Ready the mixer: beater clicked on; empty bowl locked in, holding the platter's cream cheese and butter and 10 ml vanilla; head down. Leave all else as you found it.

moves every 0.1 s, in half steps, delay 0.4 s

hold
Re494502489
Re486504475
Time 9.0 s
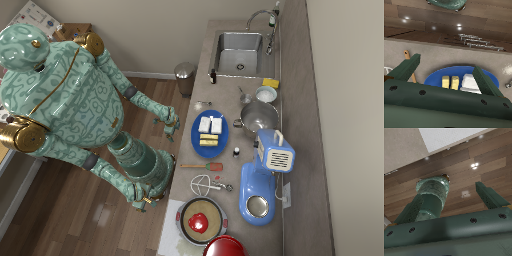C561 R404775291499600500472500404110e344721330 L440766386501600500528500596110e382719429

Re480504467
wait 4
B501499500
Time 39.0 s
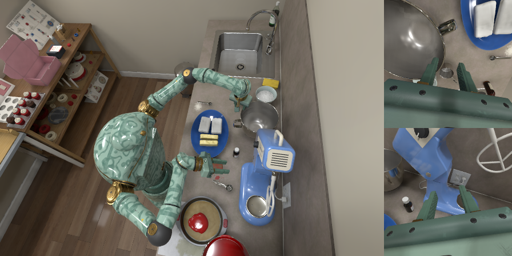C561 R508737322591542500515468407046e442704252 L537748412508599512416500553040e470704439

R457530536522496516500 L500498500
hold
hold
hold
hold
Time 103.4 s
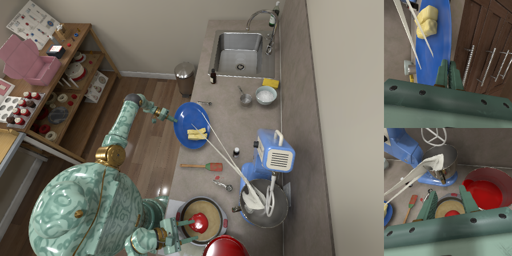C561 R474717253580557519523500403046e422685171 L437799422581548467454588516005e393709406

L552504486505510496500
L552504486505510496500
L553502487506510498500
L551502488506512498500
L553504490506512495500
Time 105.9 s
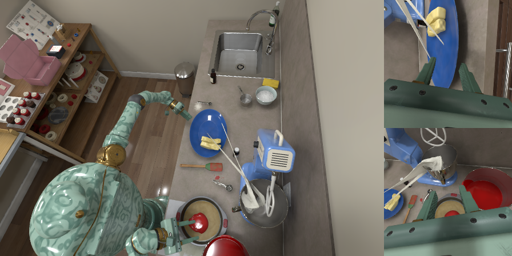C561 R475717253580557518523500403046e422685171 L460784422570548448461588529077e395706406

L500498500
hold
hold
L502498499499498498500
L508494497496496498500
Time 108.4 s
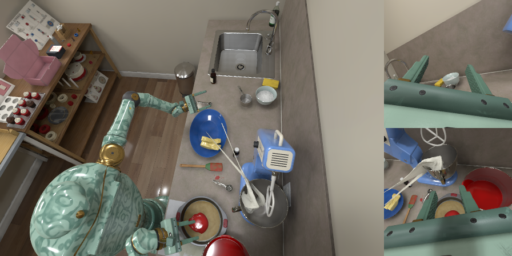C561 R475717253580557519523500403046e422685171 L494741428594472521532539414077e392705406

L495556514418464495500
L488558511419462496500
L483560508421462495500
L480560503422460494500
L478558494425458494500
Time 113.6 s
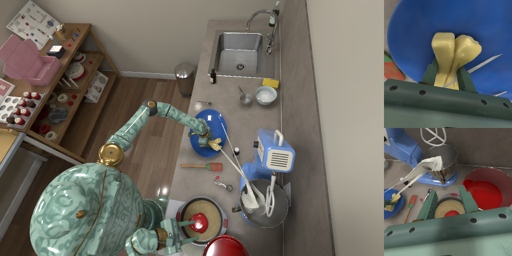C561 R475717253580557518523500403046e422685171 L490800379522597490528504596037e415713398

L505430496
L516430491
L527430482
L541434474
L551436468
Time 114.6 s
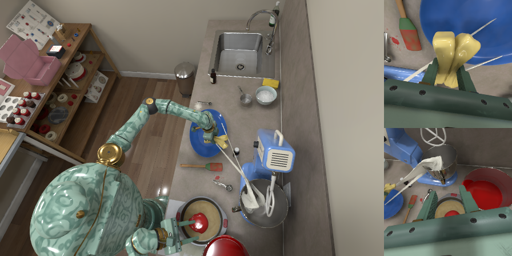C561 R475717253580557518523500403046e422685171 L502770372522597490528504596036e420708396

hold
hold
hold
hold
hold
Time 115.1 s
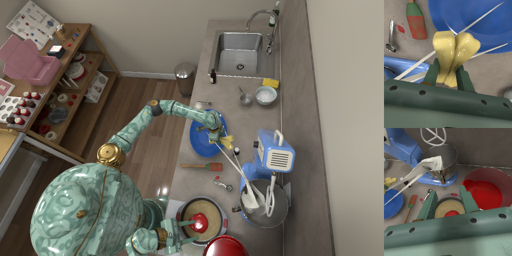C561 R475717253580557518523500403046e422685171 L506766369522597490528504596033e425707394

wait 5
L499498498499500498497
L499498498499500498496
L498498501500500500500
hold
hold
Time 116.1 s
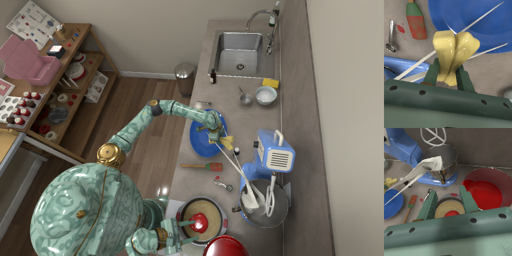C561 R475717253580557518523500403046e422685171 L506766369522597489528504596031e424707394

hold
L499496498
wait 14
L500488454500500500497
L502476410502498499496
L502470388
L501472389503498500500
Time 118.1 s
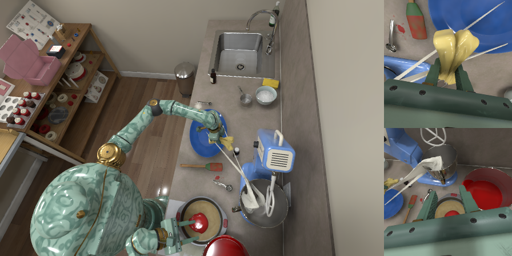C561 R475717253580557518523500403046e422685171 L506766369522597489528504596030e424707394

L500472392
L500472392502498499500
L502472390502498499500
L503472392e551478441
L506474402503500500500
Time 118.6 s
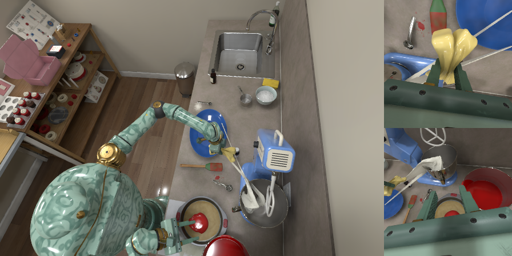C561 R475717253580557518523500403046e422685171 L507760346522597492526502596027e434705386

L508478416
L517484427
L528486431499502498500
L540490437
L550492444500504497500
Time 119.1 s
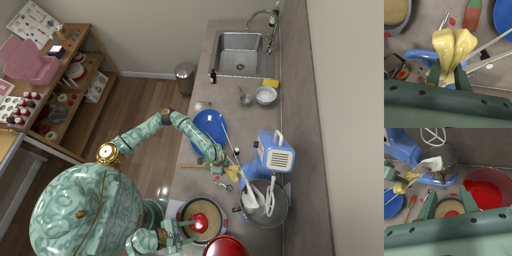C561 R475717253580557518523500403046e422685171 L508754318522597494525500597026e446701372

L556494452500506497500
L560496457500508497500
L564498461498506497500
L567500459498506497500
L570502457498508497500
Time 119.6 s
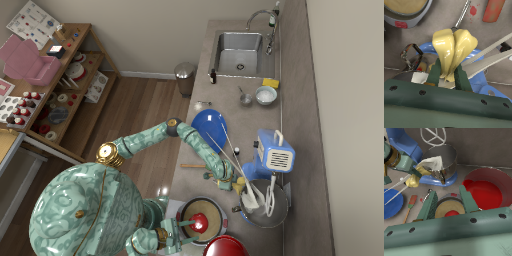C561 R474717253580557518523500403046e422685171 L518752302523597494527500596026e454700353

L570508454498508494500
L564514459496504491500
L560520467493500485500
L561530474493494475500
L557538479491490469500
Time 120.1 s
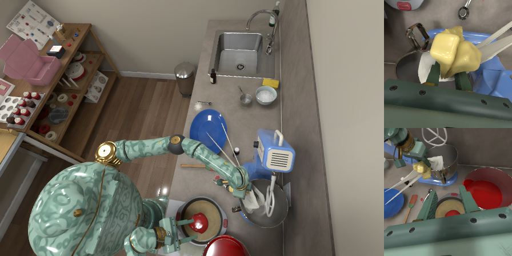C561 R473717254580557518523500403046e422685172 L532750294521597493532499595027e458701328

L546544485490490467500
L531540491490490470500
L518526497490488470497
L513522497490486470496e502512546
L516524498491486472500
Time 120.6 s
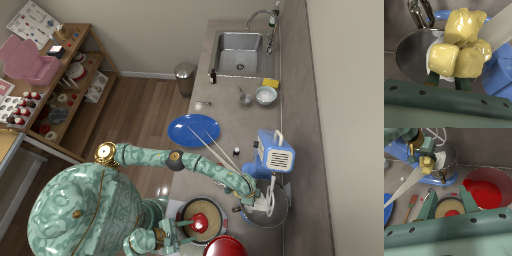C561 R474717253580557518522500403046e422685171 L542753287535593493526497597026e458704323

L514524499493488475497
L508516501495492484500
L502508503497498492497
hold
L498504504500500500497
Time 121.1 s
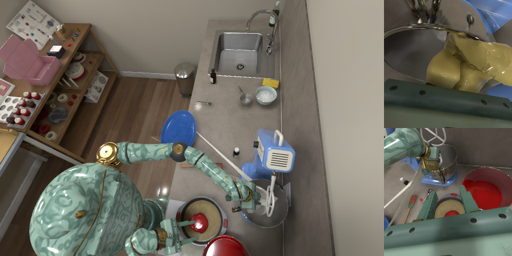C561 R475717253580557518523500403046e422685171 L547759285558581494513499599019e458707333

hold
hold
hold
L500502503499500498497
L501500502499500498520
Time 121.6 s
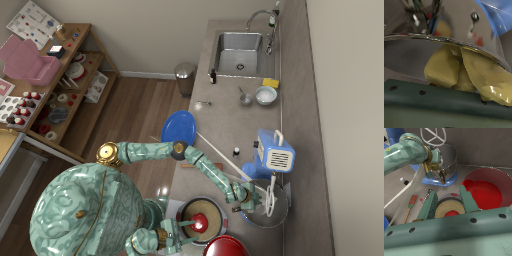C561 R475717253580557519523500403046e422685171 L548761285562578494510499599014e458708333

L500500500
hold
hold
L503500510500500500534
hold
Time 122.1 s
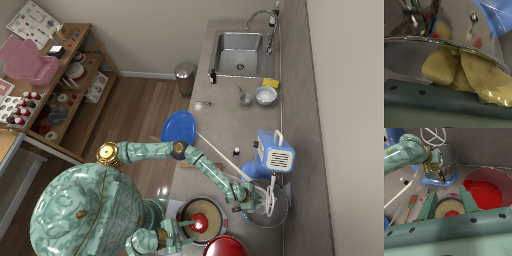C561 R475717253580557518523500403046e422685171 L548761284562578493511500599033e458708333

hold
hold
hold
L509502526
hold
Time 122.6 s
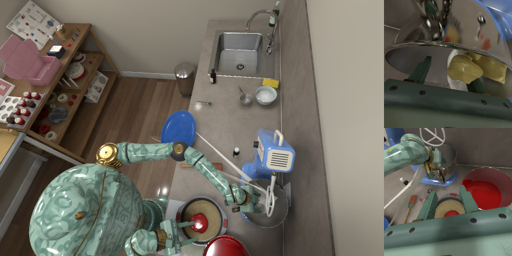C561 R474717252580557519522500403046e422685171 L547760282562578492512501599067e458708333

L493482530
L472452536
L453438544503498498500
L436442551504502495500e481456590
L424456558504504492500
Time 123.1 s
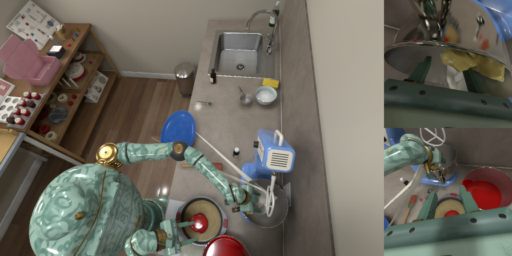C561 R474717252580557519523500403046e422685171 L546760282561578491512502599067e458707335

L419470559502506493500
L421482558501508494500
L423484554501510494500
L420484554501510494500
L419484552501510494500
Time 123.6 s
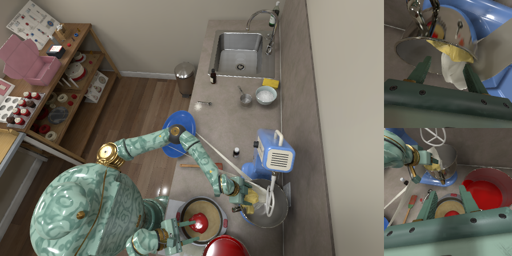C561 R475717253580557519523500403046e422685171 L531749292564576489515501599068e452699359

L418484550501512494500
L421484548499512496500
L443488534499508496500
L474494515
L494498502
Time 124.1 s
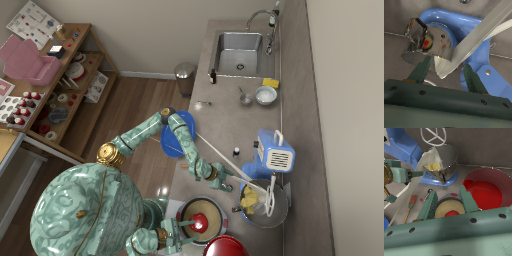C561 R475717253580557519523500403046e422685171 L511745306567572483525500597068e439699381

hold
hold
hold
hold
hold
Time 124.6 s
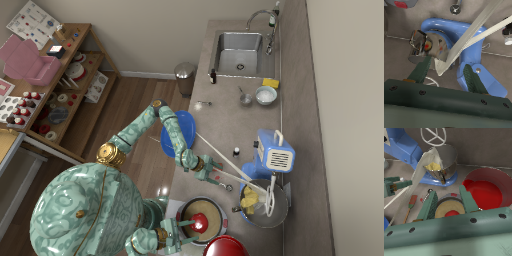C561 R475717253580557519523500403046e422685171 L501743312568570479529500596068e432700388

hold
hold
hold
hold
hold
L498500501
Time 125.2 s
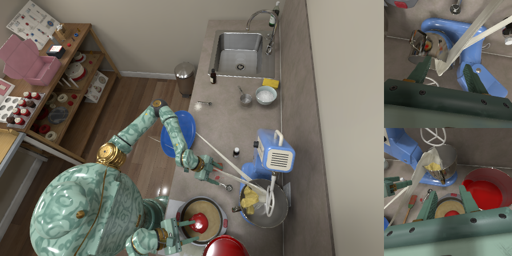C561 R475717253580557518523500403046e422685171 L501743312568570479529500596068e432700388

L500502507502500499500
L501508522506498498500
L505518539512496493500
L505526559517492489500
L504532578523490487500
L500534593531488484500
L494536608535488480500
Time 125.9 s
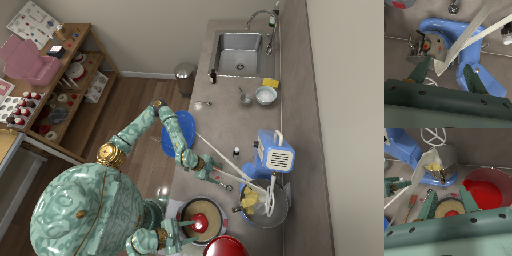C561 R475717253580557519523500403046e422685171 L502744315569570482528496596068e431701389

L485534619540488480500
L476526627545486476500
L463518629549486475500
L450508629551488474500
L439498625552490473500
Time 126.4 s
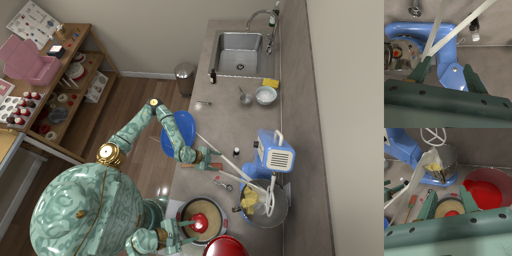C561 R475717253580557519523500403046e422685171 L502753338579561506517469593068e420706396

L429488617554492472500
L418482610551494471500
L411478604548498474500
L406478597547502476500e420458511
L404480586545510483500e432444504
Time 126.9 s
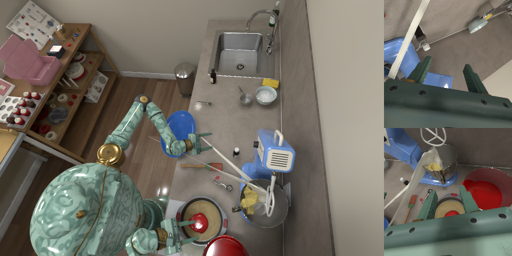C561 R475717253580557519523500403046e422685171 L490756372588531536496429570068e400708405

L411480571540518490500e440436498
L416480554536524498500e451430492
L421480538534530505500e467426487
L425482524531534511500e481424482
L431486512528536517500e491426479
